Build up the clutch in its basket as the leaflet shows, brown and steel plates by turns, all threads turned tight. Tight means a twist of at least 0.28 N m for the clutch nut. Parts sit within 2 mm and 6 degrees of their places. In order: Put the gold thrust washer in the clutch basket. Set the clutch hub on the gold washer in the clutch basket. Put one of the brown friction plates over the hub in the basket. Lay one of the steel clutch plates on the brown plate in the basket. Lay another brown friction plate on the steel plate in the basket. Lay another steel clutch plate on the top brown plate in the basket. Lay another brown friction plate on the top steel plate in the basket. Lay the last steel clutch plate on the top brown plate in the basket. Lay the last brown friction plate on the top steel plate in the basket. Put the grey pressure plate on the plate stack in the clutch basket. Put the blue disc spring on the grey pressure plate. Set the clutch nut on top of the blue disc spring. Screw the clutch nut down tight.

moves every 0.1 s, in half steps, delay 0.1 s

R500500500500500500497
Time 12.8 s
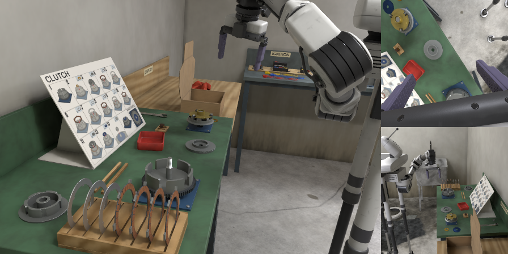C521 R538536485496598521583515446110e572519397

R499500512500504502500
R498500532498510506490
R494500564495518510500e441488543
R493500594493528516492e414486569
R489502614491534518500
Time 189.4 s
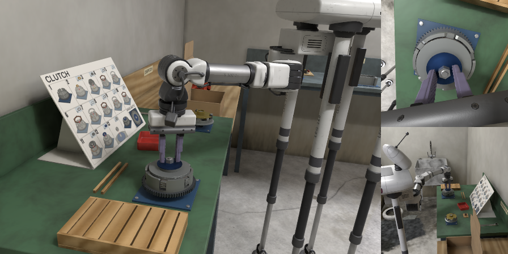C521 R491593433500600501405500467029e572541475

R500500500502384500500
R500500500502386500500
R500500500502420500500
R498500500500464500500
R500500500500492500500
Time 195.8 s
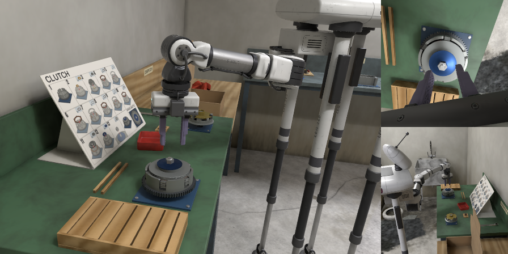C521 R493579436500600500598500519040e574536476

R528452536
R517472523
hold
hold
R500500500
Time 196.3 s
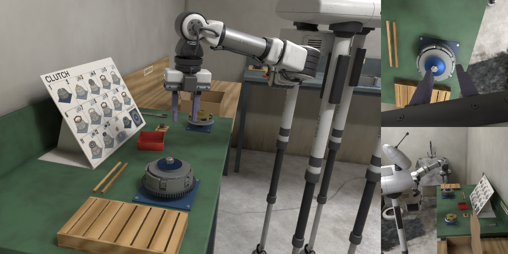C521 R499568443500600500598500519040e583531475

hold
hold
hold
hold
hold
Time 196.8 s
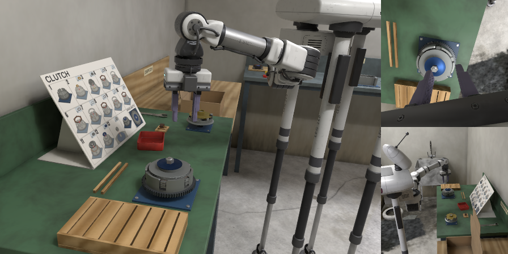C521 R499568443500600500598500519040e582531475

hold
hold
hold
hold
hold
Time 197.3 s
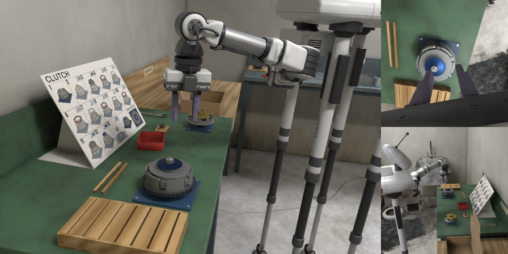C521 R499568443500600500598500519040e582531475

done
